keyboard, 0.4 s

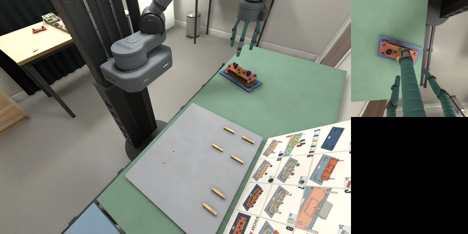R 298 413 745, 1 100 0, -100 1 -9, 90. Base. Camera 572, -4 78 62, 100 5 0

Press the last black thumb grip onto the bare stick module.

esc
